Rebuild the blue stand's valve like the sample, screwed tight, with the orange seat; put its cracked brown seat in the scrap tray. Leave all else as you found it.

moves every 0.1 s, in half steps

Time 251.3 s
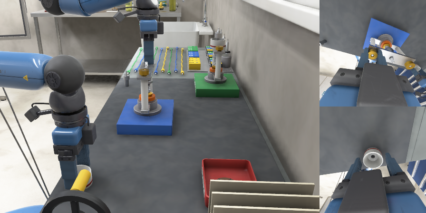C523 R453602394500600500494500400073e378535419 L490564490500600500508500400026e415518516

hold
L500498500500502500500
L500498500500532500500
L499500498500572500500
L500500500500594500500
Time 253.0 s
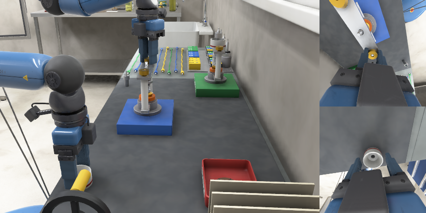C523 R453602394500600500494500400073e378535419 L490564490500600500427500568027e415518516

L500500500500536500500
L500500500500524500500
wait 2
R500500500500500500478 L500500500500502500517
hold
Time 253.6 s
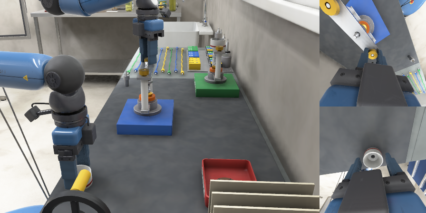C523 R453602394500600500494500400073e378535419 L490564490500600500436500577027e415518516

hold
hold
hold
R500500500500500500492
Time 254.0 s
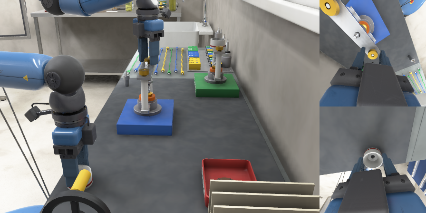C523 R453602394500600500494500400055e378535419 L490564490500600500437500578044e415518516

R500498500 L500498500
R501480502 L498482501500498500500
R503454505 L496460505500496500500
R510440524 L492458518500484500500
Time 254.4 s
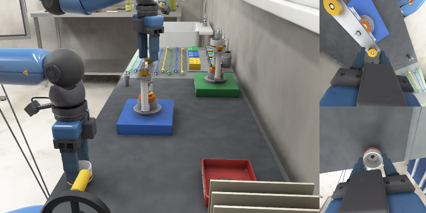C523 R454597394500600500493500400055e378535419 L489560490500600500436500577044e416517516

R520440549 L486472539500466500500
R528440567 L477488563497446495500
R534438577 L471496585495428487500
R536436581 L467504597493416488500
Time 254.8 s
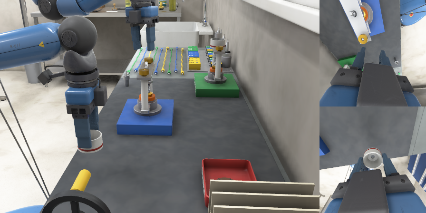C523 R460584408500600500493500400055e382535422 L485556503505600499411505546044e409524523

R535436582 L465512598493410492500
R535436582 L463524594495408499500
R536438581 L464534591496408505500
R538438580501500495500 L465544586497410511500
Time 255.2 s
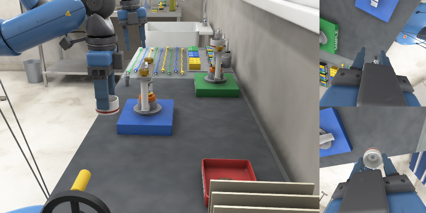C523 R468570426500600500494500400055e390531427 L477561525508600499403508477044e398531532

R539438581501500490500 L465556581498410515500
R540442583503500489500 L466564580498410513500
R540448588503500489500 L468564579499412505500
R539458593501500495500 L469564577501414502500
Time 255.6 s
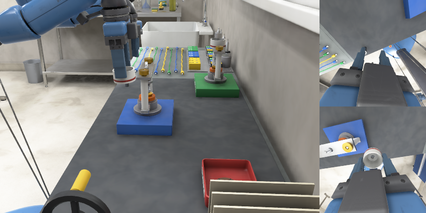C523 R477557445508600501493501400055e398527434 L469575543500600499440499420044e391533537

R540468595501500502500 L471562573501416502500
R539480593501500509500 L476550558500430500500
R538492591499500514500 L483536542502450499500
R532498577499500510500 L493518523502472499500
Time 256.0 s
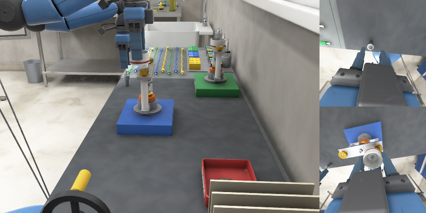C523 R485552466501600500493500400055e411516444 L464586556500600500489500401044e386535540

R523500554 L497506507
R512500528
R502498508500500500500
hold
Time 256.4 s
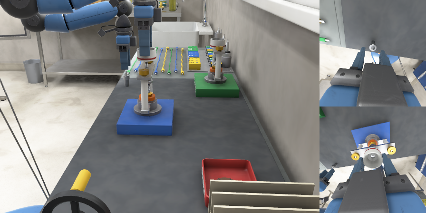C523 R489552474500600500493500400055e415512449 L464587557500600500494500400044e386535541

hold
R500500500
hold
R500502500 L500506500500500500497
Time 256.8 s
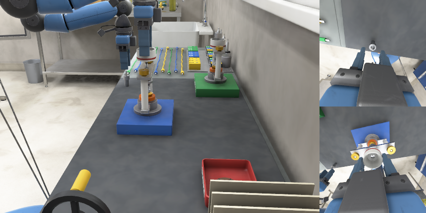C523 R489552474500600500493500400055e415512449 L464587557500600500493500400044e386535541

R500512500 L500526500
R497520499 L500542500
R497524499 L500544500
R500524500 L500540500
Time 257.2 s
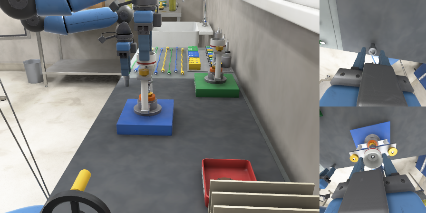C523 R488556474500600500493500400055e414512449 L464595557500600500493500400041e386535541

R500520500 L500532500
R500516500 L498522501
R500508500
hold
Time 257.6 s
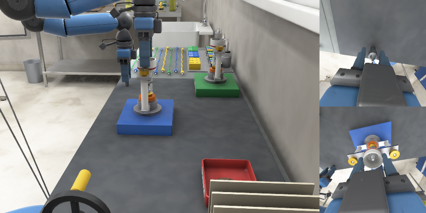C523 R489560474500600500493500400055e414513448 L463600557500600500493500400041e386535541

hold
hold
R500502500500500500517 L502500499500500500479
hold
hold
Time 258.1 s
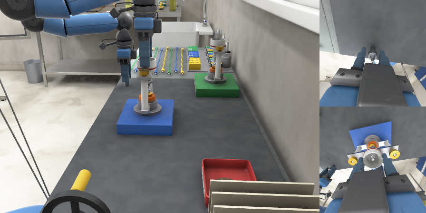C523 R489560474500600500493500400059e414513448 L464600557500600500493500400041e386535541

hold
hold
hold
hold
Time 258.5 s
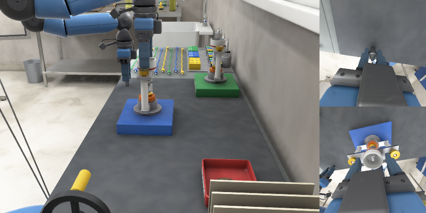C523 R489560474500600500493500400072e414513448 L464600557500600500493500400025e386535541

L497500499500500500491
R499492498 L499492498
R497474495 L500468496500496500500
R496464486 L505446485500486500500
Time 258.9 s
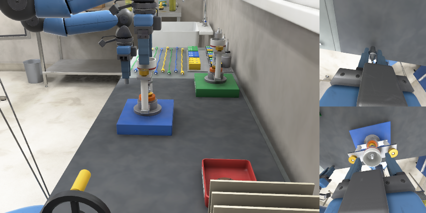C523 R488557474500600500493500400072e414513448 L464595556500600500496500400025e385535540

R493472465 L511440463500466500500
R488486440 L516440441500448500500
R483498417 L522442424498434501500
R480506400 L526440415498424501500
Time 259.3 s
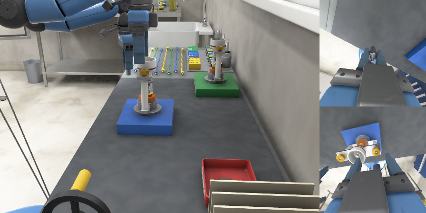C523 R486554459500600500493500400072e411517442 L468582543500600500538500408025e388535538

R480510396501500497500 L527440412500420500500
R480512396501500495500 L525440413500420500500
R481514397500500496500 L523440414498422501500
R479516398 L524440416496420498500
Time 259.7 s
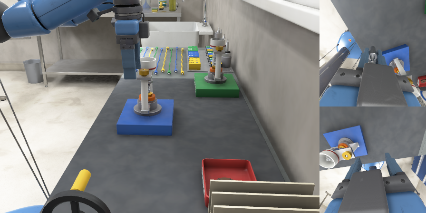C523 R481557435503600501493501400072e404523431 L474569523500600500584500446025e396531532

R478516401 L528440414496420493500
R482514411498500501500 L530440413494420490500
R487510431 L530440413490420487500
R490506455498500504500 L529444411489420490500
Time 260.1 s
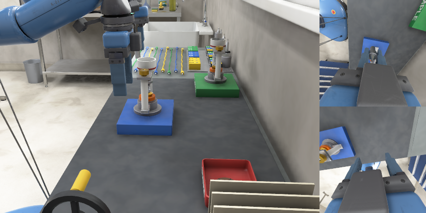C523 R478560417503600500493501400072e401526424 L481556503509600498599491505025e403528525

R495504480 L528452406488418495500
L528464406490418503500
L526476408494420510500
L522486412499428514500
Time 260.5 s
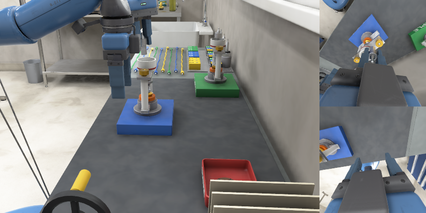C523 R478560416501600500493500400072e401526423 L487549482506600498578497562025e413519514

L517494431501446513500
L510496454502464508500
R498498501 L502498480502482503500
L499498498
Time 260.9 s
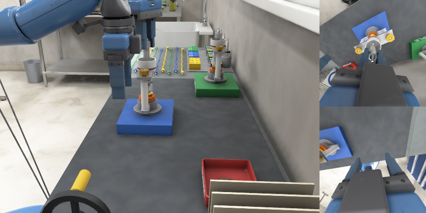C523 R478561416501600500493500400072e401526423 L489549474500600501562499578025e419511507

hold
hold
hold
hold
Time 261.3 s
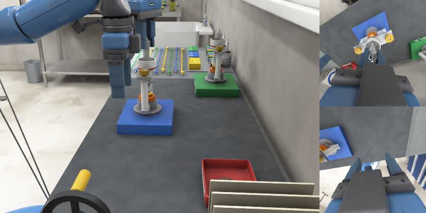C523 R478560416501600499493500400072e401526423 L489548474500600500562500578025e419511507

R499500498
R499500498
hold
hold
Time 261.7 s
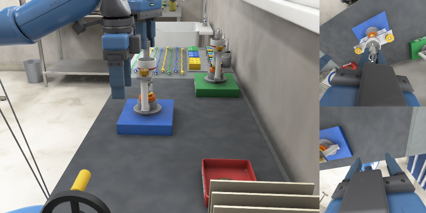C523 R478561416501600500493500400072e401526423 L489548474500600500562500578025e419511507

L498508501
L498518501
L500524500
L500522500
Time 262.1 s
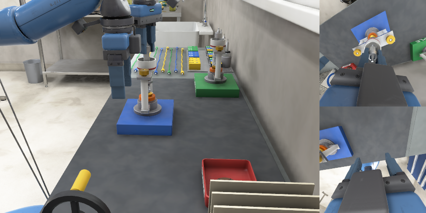C523 R478561416501600500493500400072e401526423 L489553474500600500562500578025e418512507

L498520501
L500516500498508501500
L500508500498550501500
L500502500499594498500
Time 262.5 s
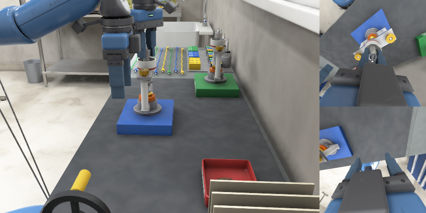C523 R477560416501600500493500400072e401526423 L489555474500600500581500559025e418512508

L500502500500612500500
L500502500500614500500
L500502500499616498500
L500502500500616500500
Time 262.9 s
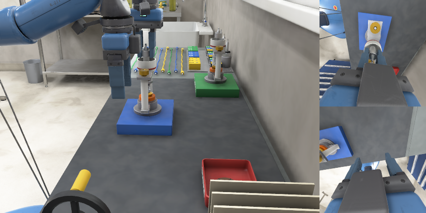C523 R478560416501600500493500400072e401526423 L489555474500600500597500475025e418513508

L500502500500616500500
L500502500500618500500
L502502499500616500500
L502502499499616498500
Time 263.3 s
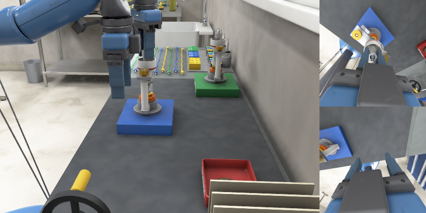C523 R477560416501600500493500400072e401526423 L489555474500600500541500409025e418512508

L500502500499616498500
L500502500500616500500
L499502498500616500500
L499502498499616498500
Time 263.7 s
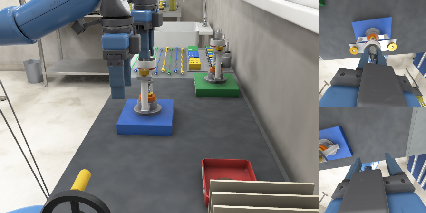C523 R478560416501600500493500400072e401526423 L489555474500600500454500411025e418512508

L499502498500618500500
L500502500500618500500
L500502500500616500500
L500502500500616500500
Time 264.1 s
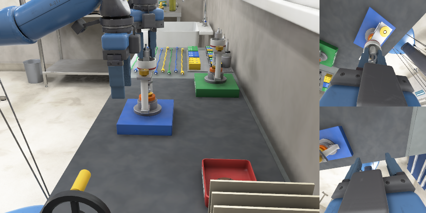C523 R477560416501600500493500400072e401526423 L489555474500600500402500481025e418512508

L500502500500616500500
L500502500500616500500
L500502500500616500500
L500502500499616498500
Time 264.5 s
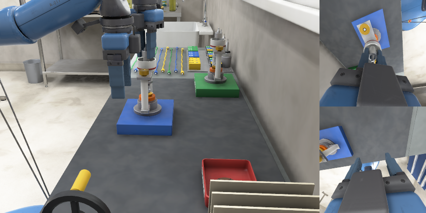C523 R477560416501600500493500400072e401526423 L489555474500600500424500565025e418512508

L500502500500616500500
L500502500500616500500
L500502500499616498500
L500502500500608500500
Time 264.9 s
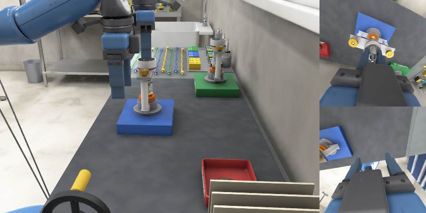C523 R478560416501600500493500400072e401526423 L489555474500600500502500600025e418513508

L500502500500568500500
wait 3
L500500500500500500500
hold
hold
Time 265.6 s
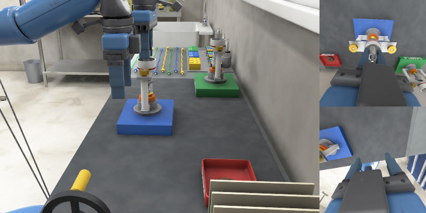C523 R478560416501600500493500400072e401526423 L489555474500600500521500598025e418513508

hold
hold
hold
hold
hold
L500500500500500500510
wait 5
